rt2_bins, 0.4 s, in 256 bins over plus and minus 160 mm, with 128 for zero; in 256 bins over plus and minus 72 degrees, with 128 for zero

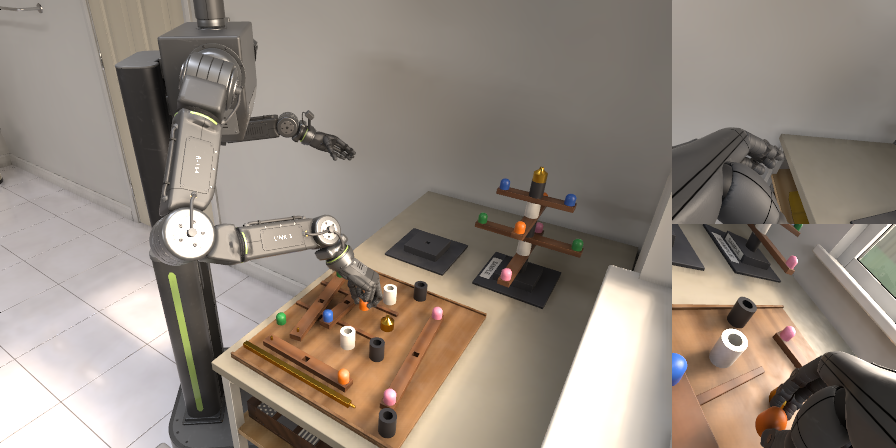R 373 -304 63, 0 0 -100, 96 -30 0, 16, tips 13 24 104, 20 53 105, 5 52 105, -8 33 50, -18 33 45. L 370 259 200, 61 -61 -51, -63 -76 16, 81, tips 13 10 103, 18 -89 104, 3 -90 105, -11 -90 102, -24 -88 86. Base. Camera 257 -1151 742, 5 87 -49, 100 -6 -1

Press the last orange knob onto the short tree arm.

0 63 106 146 128 127 146 251 128 128 128 128 128 128 128 128 128 128 129 127 128 129 128 128 128 128 128 128 128 0 128 128 128 128 128 128 128 128 128 128 128 128 128 128 128 128 128 128
